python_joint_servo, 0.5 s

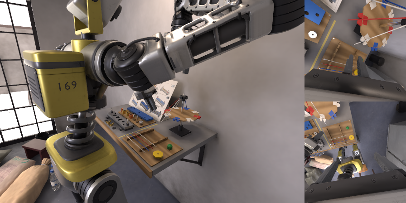R joints 133 54 -96 124 -43 100 83, 258 -179 395, -17 3 -98, -16 -99 0, 110. L joints 93 33 -109 126 -119 52 113, 364 5 157, 25 -41 -87, 11 -89 45, 14. Torso joints 466. Base. Camera -196 -496 454, 70 64 -32, 68 -73 3
right.servo_j([2.314, 0.936, -1.673, 2.168, -0.746, 1.752, 1.451])
right.gripper.move(0.110)
left.servo_j([1.617, 0.577, -1.901, 2.197, -2.082, 0.907, 1.973])
left.gripper.move(0.014)
torso.move(0.466)
base.move(0.000, 0.000, 0.000)

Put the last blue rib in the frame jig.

right.servo_j([2.315, 0.936, -1.673, 2.167, -0.745, 1.754, 1.450])
left.servo_j([1.351, 0.839, -1.864, 2.277, -2.004, 0.744, 2.452])
torso.move(0.465)
